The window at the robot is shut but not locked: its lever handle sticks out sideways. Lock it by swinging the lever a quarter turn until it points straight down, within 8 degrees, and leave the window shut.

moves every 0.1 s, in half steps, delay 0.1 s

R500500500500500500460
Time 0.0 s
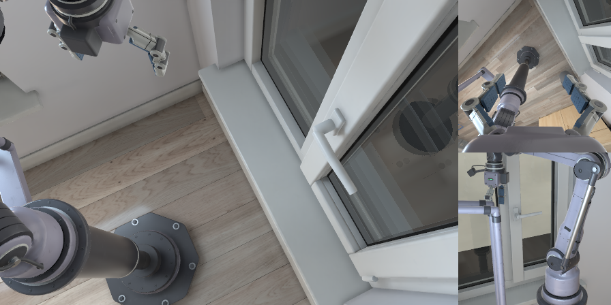C572 R462623324497600504598503478106

R509502495500498496460
R523506488499496488460
R540510481496492480460
R556514473492490474483
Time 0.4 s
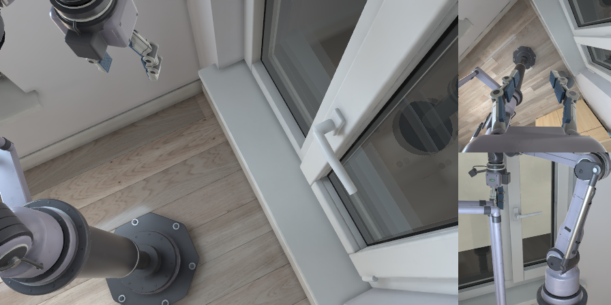C572 R466624323503600504598497480058

R568518467492488470500
R571520464492486468500
R574522463490486469500
R576522462490486469500
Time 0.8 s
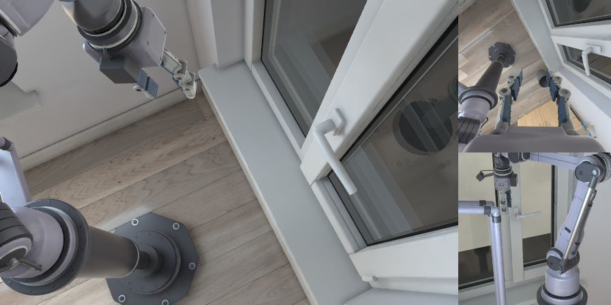C572 R481628316525597499596475491048

R582522460487486470500
R584526459487484470500
R589528459486484472500
R589530459486484474500
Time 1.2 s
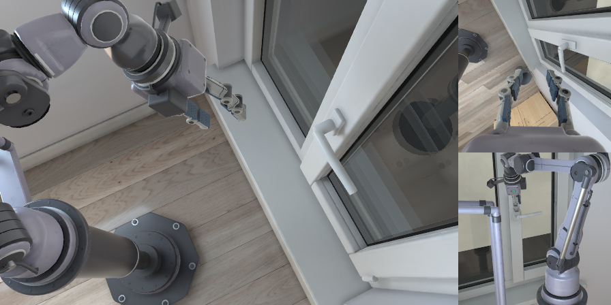C572 R499633307546589495589455504048

R589530459484484477500
R588532461485486480500
R590536462486486483500
R587540463484486486500
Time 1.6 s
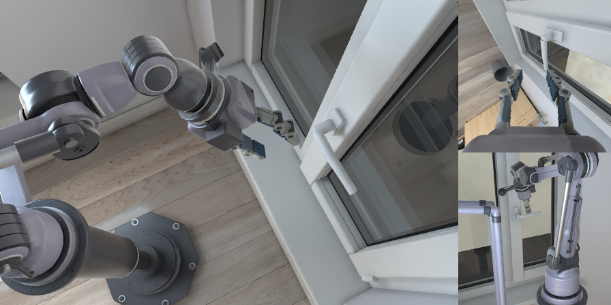C572 R518640299560580492579442520048

R578542467487486490500
R566540475490488493500
R551534484491492496500
R535528491494494499500
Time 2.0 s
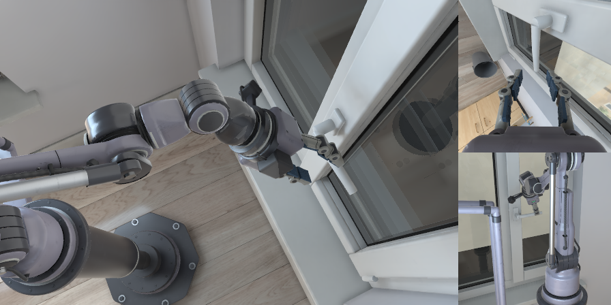C572 R534649292566575491573440532048

R521520496496496500500
hold
hold
R500502500
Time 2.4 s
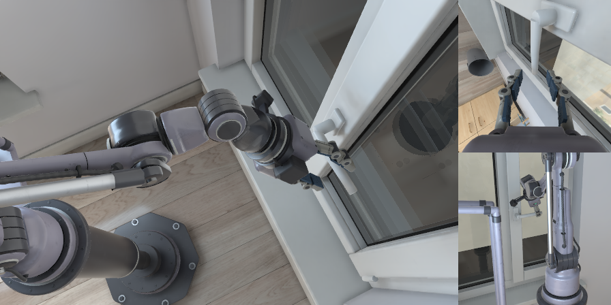C572 R538652292566574490572440536048

R512512499
R524524495
R531532494
R531534494502500501500
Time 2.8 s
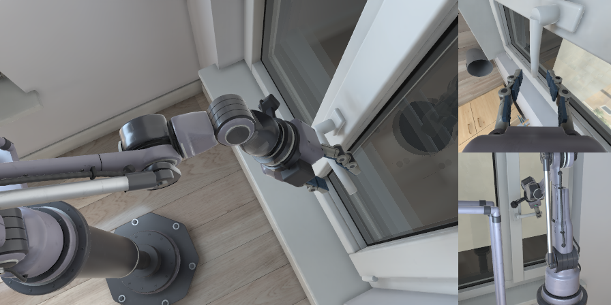C572 R541656291566574490572440536048

R528530495
R521524496
R512514499
hold
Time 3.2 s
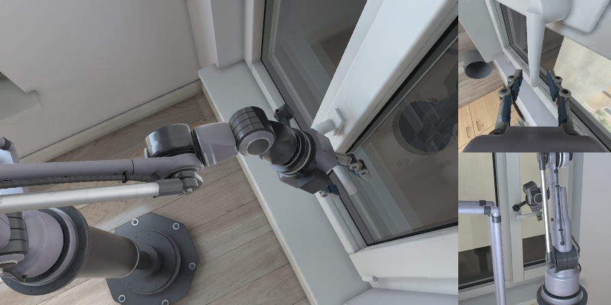C572 R547662290566574491572440535048

hold
R500500500
R500500500500500500460
R500500500500500500460
R500500500500500500460
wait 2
R500500500500500500460
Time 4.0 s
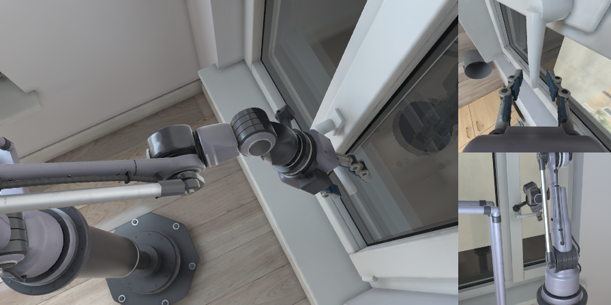C572 R547662290566574491572440535040

R500500500500500500469
hold
R500504500
R499512502507500503500
R501524503518500508500
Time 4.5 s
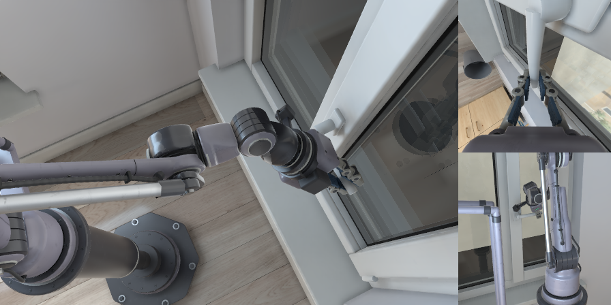C572 R547662290566574491572440536015

R499542506528500515500
R497554512535502520500
R495554515537502521500
R494552519537500521500
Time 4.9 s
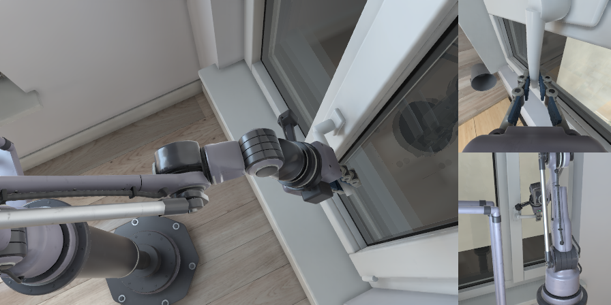C572 R547666291561579504576440525015

R492548523537500521500
R492546527537500521500
R490546531537498521500
R489544534537498521500
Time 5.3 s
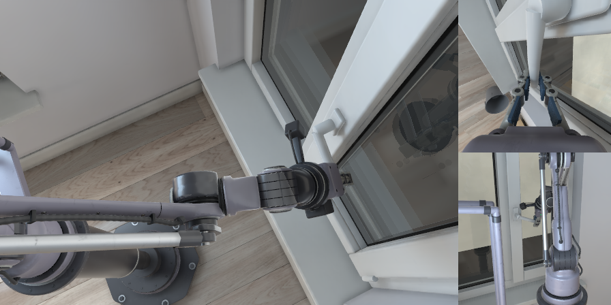C572 R546673293551582526583446510015

R487540538537498521500
R486538540537498521500
R485536544537498521500
R484534545537498521500
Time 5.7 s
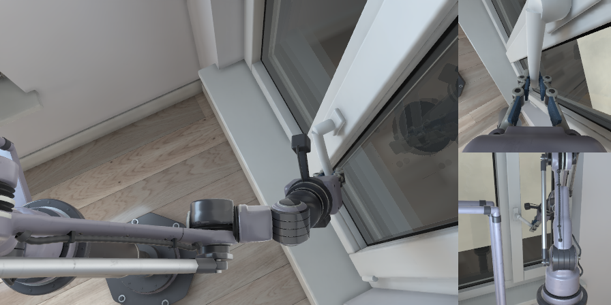C572 R544679297540578547590456497015

R483530547537496521500
R482528549537496521500
R481526551537496521500
R481522553537496519500
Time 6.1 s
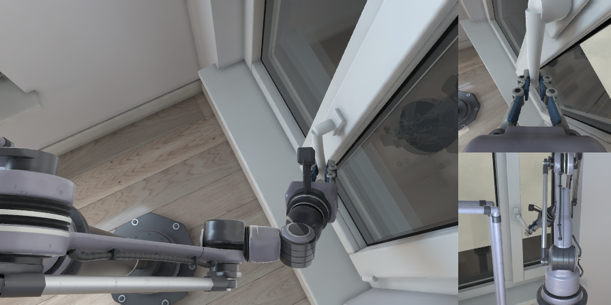C572 R541683302531568567595470487015

R480518555537496519500
R480516555536496518500
R480512550532496517500
R481510546527494514500
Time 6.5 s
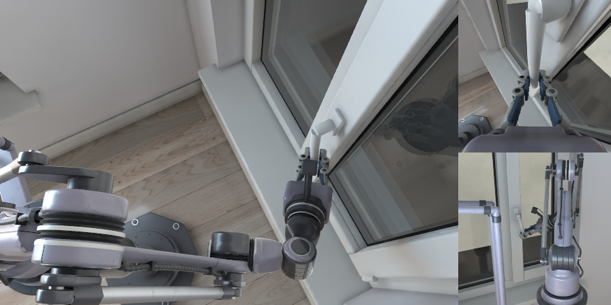C572 R538686308523551583597487481015

R486508542521494512500
R488506536516494509500
R490506533510496507500
R491506529509496504500
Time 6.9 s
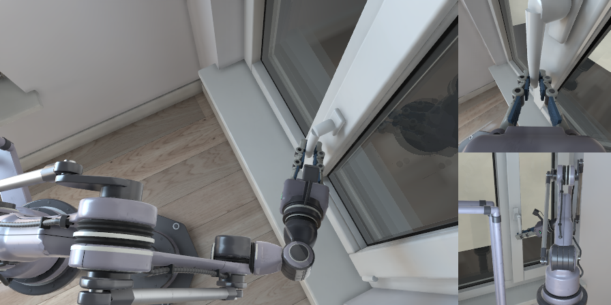C572 R537686312519541589598497480015

R497506516
R502506505
R504506502503496503500
hold
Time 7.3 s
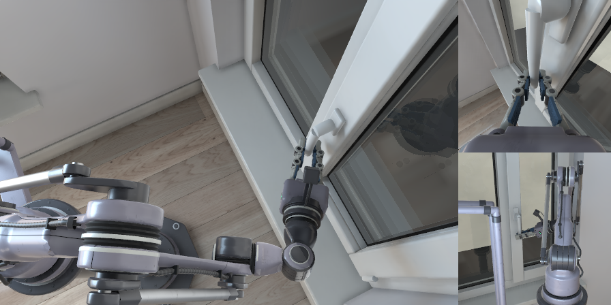C572 R536686312518538591598498481015

hold
R503506499501500503522
R503506497
hold
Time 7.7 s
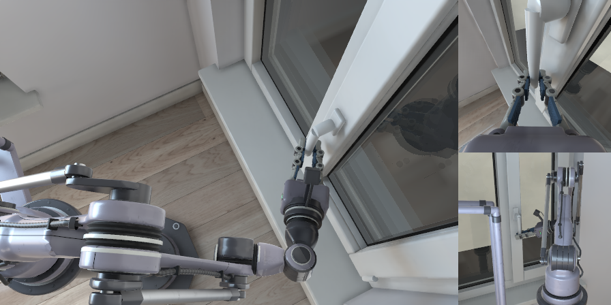C572 R536686312517538591598499482018

R502498496
R497494488
R494490475
R488482459
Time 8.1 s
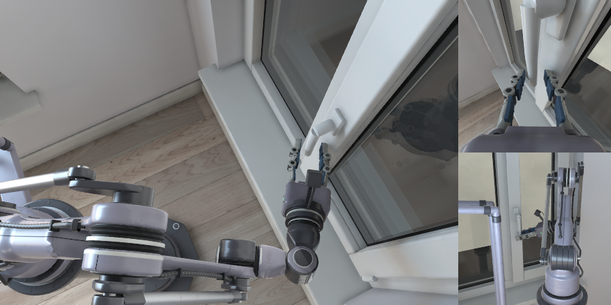C572 R537686311517537591598500482038

R482472448
R469464442
R460458442
R454454446
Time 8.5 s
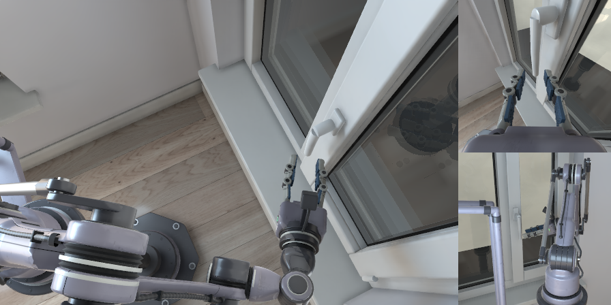C572 R533681300517537591598500482038

R450452455
R451458467
R456464476
R468474483
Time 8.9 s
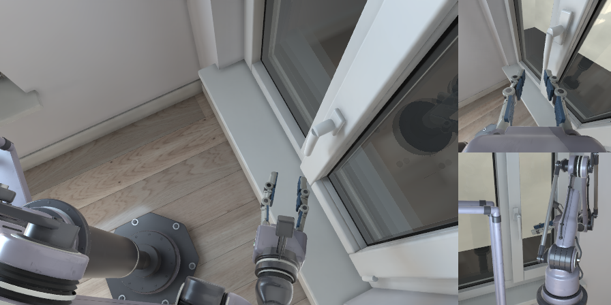C572 R522671290517537591598500482038

R480482491
R488492497
R496498500
R500500500
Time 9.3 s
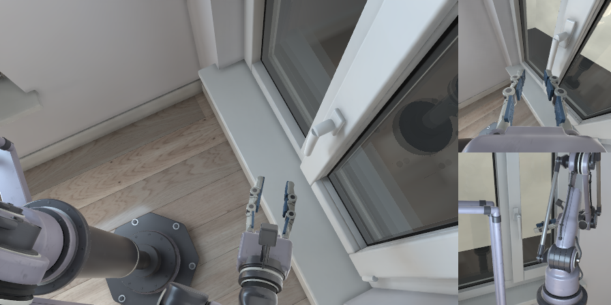C572 R517667288517537591598500482038

hold
hold
hold
hold
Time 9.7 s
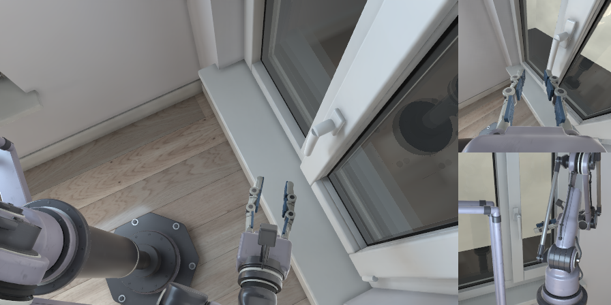C572 R517667288517537591598500482038

hold
hold
hold
hold
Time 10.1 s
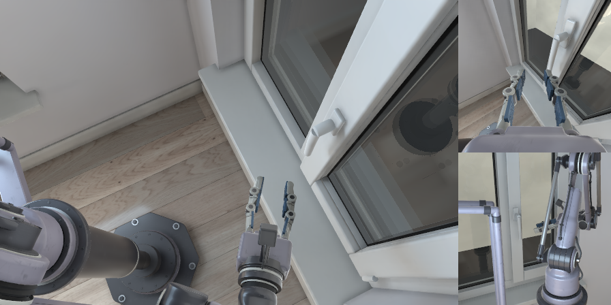C572 R517667288517537591598500482038

done
